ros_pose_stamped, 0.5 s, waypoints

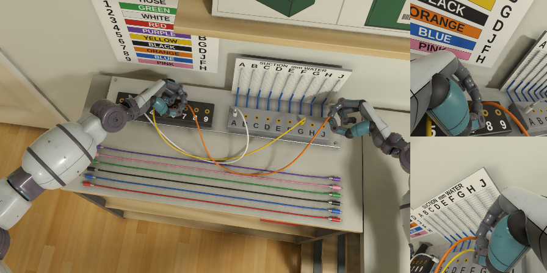R 940 -294 139, -1 92 -39, 100 2 0, 0, tips 22 49 134, 28 66 136, 9 56 78. L 946 141 74, 1 -82 -57, -100 -2 1, 0, tips 23 -48 134, 28 -65 136, 9 -56 78. Base. Camera 478 -9 1094, 34 6 -94, 16 -99 -1
right_pose: {position: {x: 0.9404, y: -0.2944, z: 0.1389}, orientation: {x: -0.586, y: -0.595, z: -0.386, w: 0.392}}
right_gripper: {position: 0.0000}
right_thumb: {thumb_x: 0.0224, thumb_y: 0.0494, thumb_z: 0.1344}
right_index: {index_x: 0.0275, index_y: 0.0664, index_z: 0.1360}
right_middle: {middle_x: 0.0088, middle_y: 0.0561, middle_z: 0.0785}
left_pose: {position: {x: 0.9456, y: 0.1410, z: 0.0740}, orientation: {x: 0.634, y: -0.617, z: 0.329, w: 0.331}}
left_gripper: {position: 0.0000}
left_thumb: {thumb_x: 0.0230, thumb_y: -0.0484, thumb_z: 0.1344}
left_index: {index_x: 0.0282, index_y: -0.0650, index_z: 0.1363}
left_middle: {middle_x: 0.0085, middle_y: -0.0561, middle_z: 0.0782}
base: {forward: 0.0000, left: 0.0000, turn_left: 0.000}

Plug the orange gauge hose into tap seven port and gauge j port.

right_pose: {position: {x: 0.9404, y: -0.2943, z: 0.1389}, orientation: {x: -0.586, y: -0.595, z: -0.386, w: 0.392}}
right_thumb: {thumb_x: 0.0256, thumb_y: 0.0613, thumb_z: 0.1275}
right_index: {index_x: 0.0298, index_y: 0.0561, index_z: 0.1296}
right_middle: {middle_x: 0.0088, middle_y: 0.0560, middle_z: 0.0786}
left_pose: {position: {x: 0.9455, y: 0.1410, z: 0.0682}, orientation: {x: 0.634, y: -0.617, z: 0.329, w: 0.331}}
left_gripper: {position: 0.0005}
left_thumb: {thumb_x: 0.0257, thumb_y: -0.0606, thumb_z: 0.1274}
left_index: {index_x: 0.0298, index_y: -0.0539, index_z: 0.1292}
left_middle: {middle_x: 0.0086, middle_y: -0.0561, middle_z: 0.0783}
